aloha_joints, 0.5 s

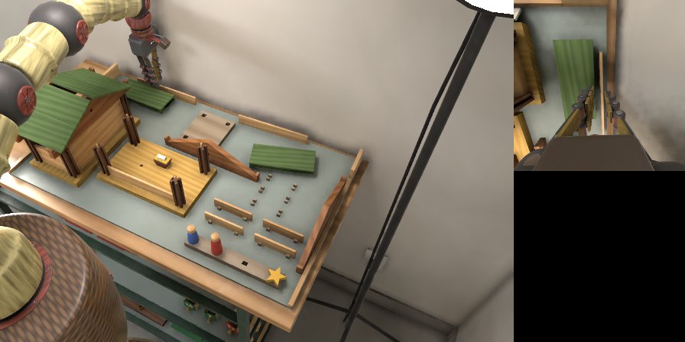R joints -35 73 10 34 -1 59 -71, 731 479 80, 5 1 -100, 96 29 5, 22. Torso joints 378. Base. Camera 95 -572 1025, 47 43 -77, 68 -73 0
[-0.605, 1.272, 0.182, 0.600, -0.023, 1.029, -1.247, 0.17, 0.378, 0.000, 0.000, 0.000]

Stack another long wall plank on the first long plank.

[-0.561, 1.215, 0.212, 0.652, -0.020, 1.002, -1.292, 0.17, 0.378, 0.000, 0.000, 0.000]
